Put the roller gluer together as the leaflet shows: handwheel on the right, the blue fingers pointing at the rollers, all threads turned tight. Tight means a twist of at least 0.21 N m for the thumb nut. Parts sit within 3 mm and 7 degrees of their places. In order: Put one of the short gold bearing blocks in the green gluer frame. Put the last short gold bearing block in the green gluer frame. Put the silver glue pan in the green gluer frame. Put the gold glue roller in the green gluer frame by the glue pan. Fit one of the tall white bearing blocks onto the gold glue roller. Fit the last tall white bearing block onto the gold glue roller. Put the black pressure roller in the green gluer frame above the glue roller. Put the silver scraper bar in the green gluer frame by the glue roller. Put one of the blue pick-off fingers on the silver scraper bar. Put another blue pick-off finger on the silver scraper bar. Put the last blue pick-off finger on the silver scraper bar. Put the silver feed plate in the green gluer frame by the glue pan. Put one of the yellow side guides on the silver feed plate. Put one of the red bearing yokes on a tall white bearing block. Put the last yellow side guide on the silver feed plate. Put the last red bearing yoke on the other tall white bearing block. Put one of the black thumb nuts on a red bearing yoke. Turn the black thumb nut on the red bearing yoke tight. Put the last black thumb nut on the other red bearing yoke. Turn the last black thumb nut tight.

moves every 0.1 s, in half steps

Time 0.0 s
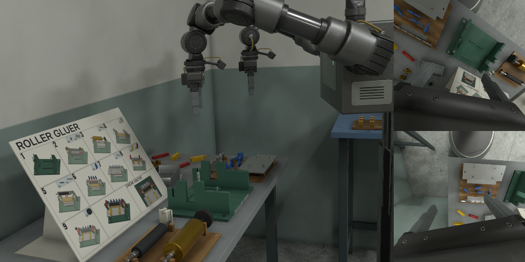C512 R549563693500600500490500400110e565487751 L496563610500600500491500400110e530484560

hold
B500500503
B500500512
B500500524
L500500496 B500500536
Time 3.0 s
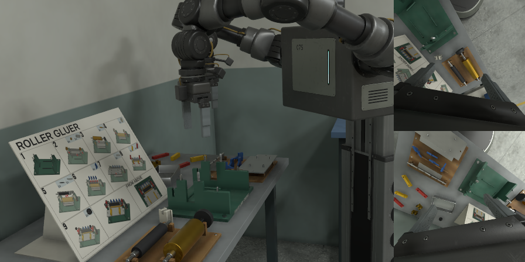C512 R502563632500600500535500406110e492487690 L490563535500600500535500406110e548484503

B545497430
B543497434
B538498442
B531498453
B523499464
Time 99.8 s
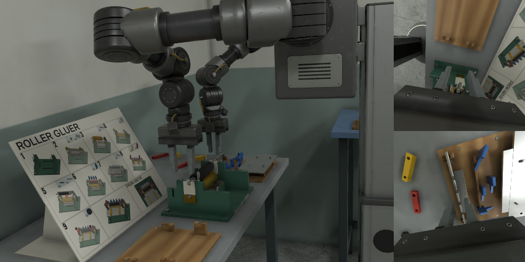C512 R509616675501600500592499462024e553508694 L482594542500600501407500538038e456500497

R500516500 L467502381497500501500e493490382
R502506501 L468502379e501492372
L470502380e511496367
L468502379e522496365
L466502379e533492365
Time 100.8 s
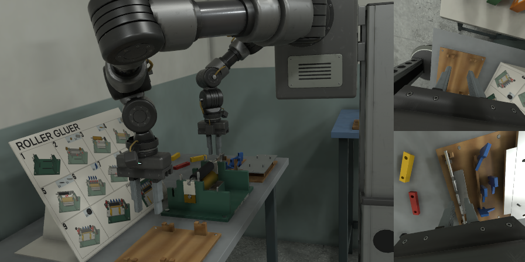C512 R509618675501600500592499462024e552509694 L465595481500600500408500538038e471496430

L483500442
L490500464
L495500485
L500500496
hold
hold
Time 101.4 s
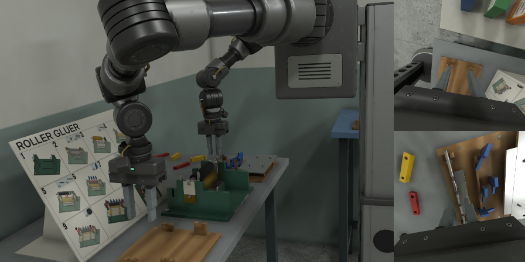C512 R509618675501600500592499462024e552509694 L463595474500600500408500538038e477497423

hold
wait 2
R498512499499500502500
R496524500
R497532501
R498536499
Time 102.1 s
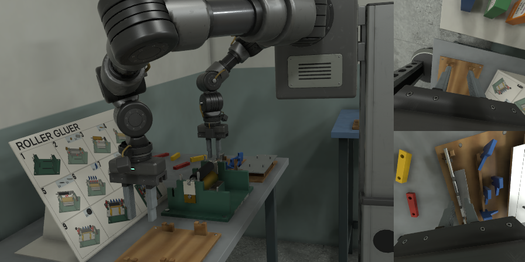C512 R509622675500600499593500462024e551512693 L463595474500600500407500538038e476497423

R498530499502500501500
R498520499
R500510500
hold
hold
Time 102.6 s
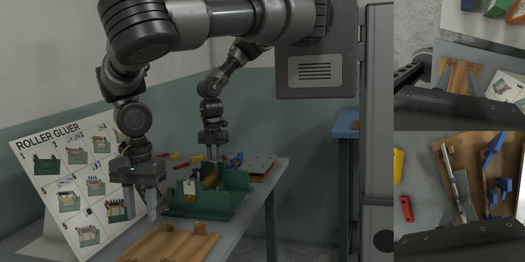C512 R508627675500600500593500462024e550515692 L463595474500600500407500538038e476497423

R500498500500500500477
hold
hold
hold
hold
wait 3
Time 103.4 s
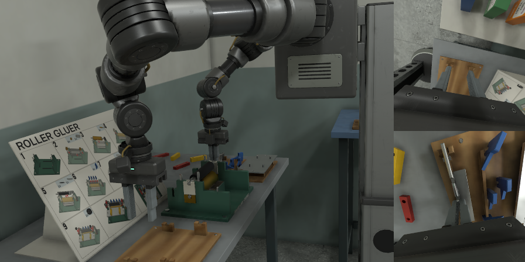C512 R508627675500600500593500462006e550515692 L463595474500600500407500538038e476497423

R500480500
R500458500e509470510
R501428498e513450516
R499406491e513442516
R494400476 Le497496501
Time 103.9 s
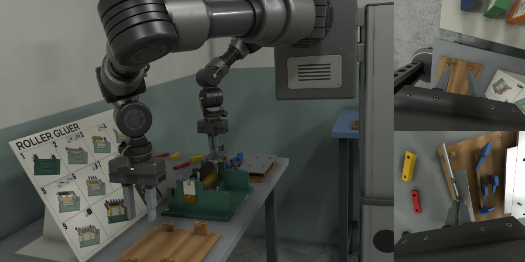C512 R508614674499600500592501462006e553507694 L463595474500600499407500538038e477497423

R484406456
R478430432
R471452412
R466472398
R463482386
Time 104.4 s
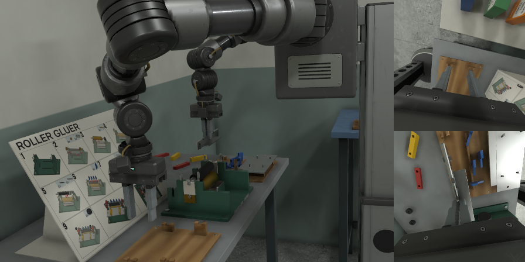C512 R502598655500600500592501462006e542499690 L463595474500600500407500538038e476496423

R464488378e408500438
R461486375e404496426
R460486372e409502419
R463486375e415502413
R465488382e423500409
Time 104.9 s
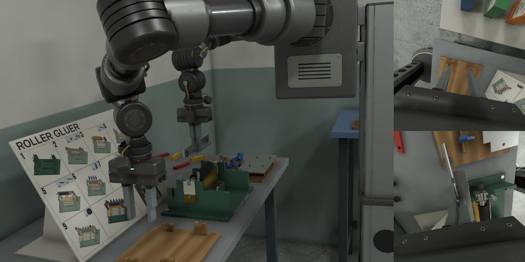C512 R492595622500600500592500462006e518500670 L463595474500600500407500538038e476496423

R466490391e436500414
R470502403e448510421
R477518419e459520427
R483540442e473534445 L500498500
R490558464e485544460
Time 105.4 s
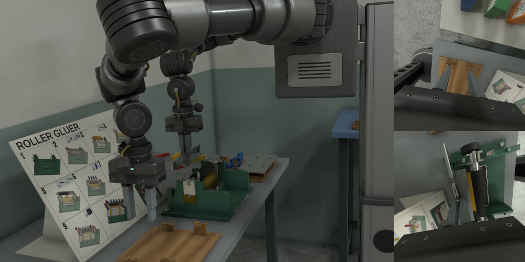C512 R484597600500600500592500462006e504504649 L463595474500600500408500538038e476496423

R496554483e495540479
R500536496499500502500e501528492
R502516501e501510498
hold
R500496500
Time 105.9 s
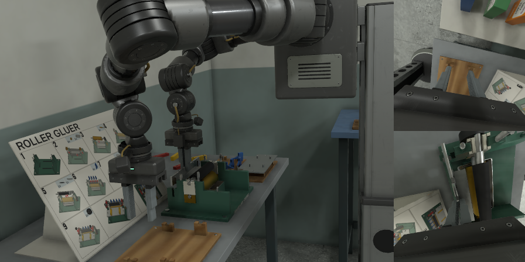C512 R483608596499600500592501462006e503511646 L463595474500600500407500538038e476496423

hold
hold
hold
hold
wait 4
R503500499
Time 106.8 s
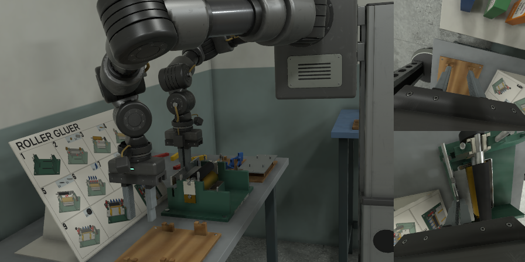C512 R483608596499600500592501462006e503511646 L463595474500600500407500538038e476496423

R504502495
R505504493
R505506493501502498500
R505506493
R504506495
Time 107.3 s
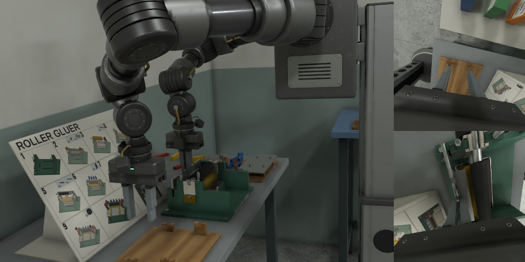C512 R484610595500600500592500461006e503512645 L463595474500600500407500538038e476496423

R503508499
R502510501
R500498500
hold
R500498500
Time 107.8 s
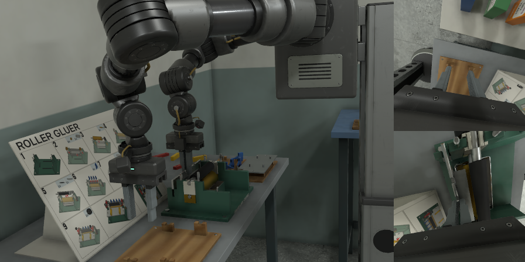C512 R484610595500600500592500461006e503513644 L463595474500600500407500538038e476496423

hold
hold
hold
R499492502
R497486501498498499500
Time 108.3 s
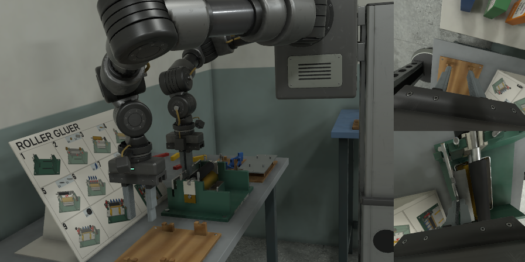C512 R484610595500600500592500461006e503513644 L463595474500600500407500538038e476496423

hold
R500494500500500500500
hold
hold
hold
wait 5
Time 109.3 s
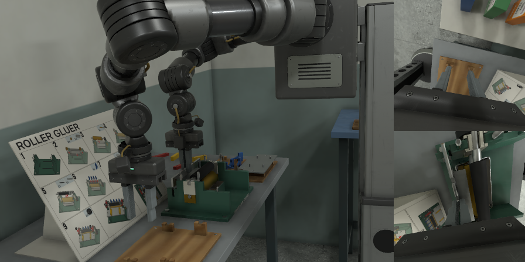C512 R484609595500600500592500462006e503512645 L463595474500600500407500538038e476496423

hold
R499498502
R498500506502498501500
R498504506
R499508504
R500508500
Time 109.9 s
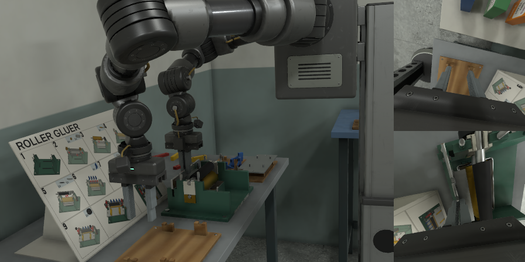C512 R483610596500600501593500462006e503513645 L463595474500600500407500538038e476496423

R502508501
R502508501
R502510501
R501510498
R501510498
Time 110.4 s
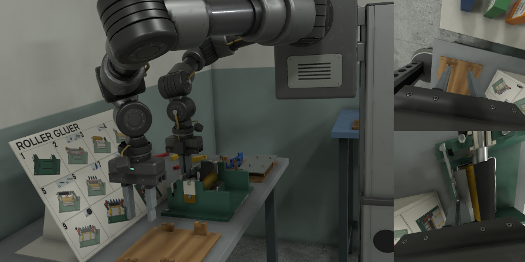C512 R483614596500600501593500462006e503515644 L463595474500600500407500538038e476496423

R500508500
R500508500
R500508500
R502508501
R502506501
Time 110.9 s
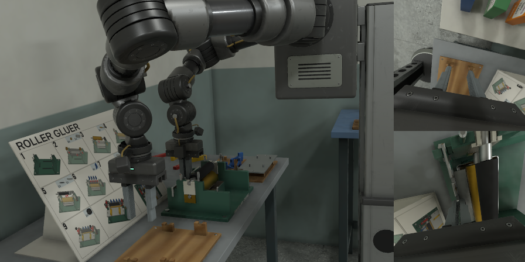C512 R483617596500600501593500462006e504517644 L463595474500600500407500538038e476496423

hold
hold
R500502500500500500510
R500502500500500500508
hold
hold
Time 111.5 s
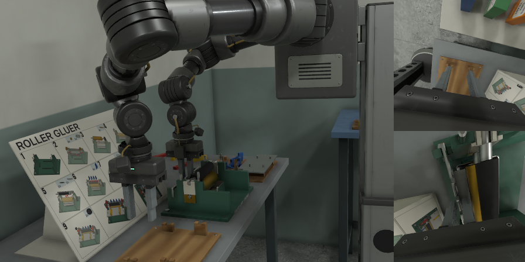C512 R483617596500600501593500462014e504518643 L463595474500600500407500538038e476496423

hold
hold
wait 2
R500480500
R502460501
R504438506500496500500
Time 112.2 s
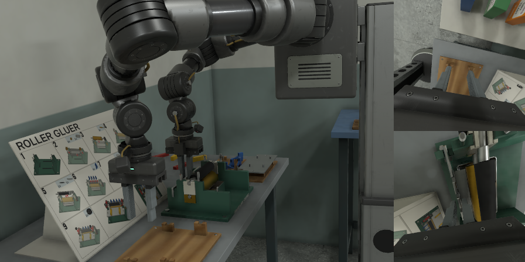C512 R483613596500600501593500462014e504515644 L463595474500600500407500538038e476496423

R511428517500488500500e501440526
R522432538501472498500
R534450558501458498512
R542472571501448498500
R547492581501442498500
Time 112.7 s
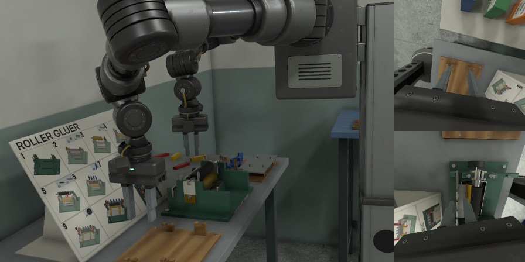C512 R489598605500600501599500486019e508502657 L463595474500600500407500538038e476496423

R553502592501434498500
R558504603500426500500
R561502606500422500500e582486590
R562504604502422501500e586486583
R559504599502426501500e591488577
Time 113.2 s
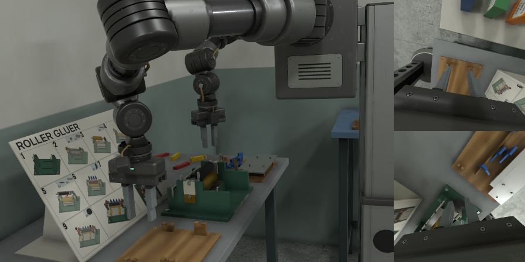C512 R506599634499600502583500556026e528499680 L463595474500600500407500538038e476496423

R552506590502434501500
R543518578500442500500
R538534565500450500500
R527552548502464501500
R514562531502478501500
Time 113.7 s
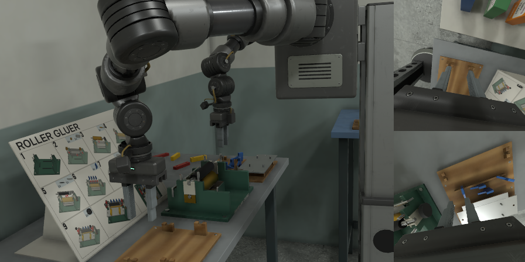C512 R517606653497600502547500588026e548502693 L463595474500600500407500538038e476496423

R505554515500488500500
R500538504
R500518500
hold
hold
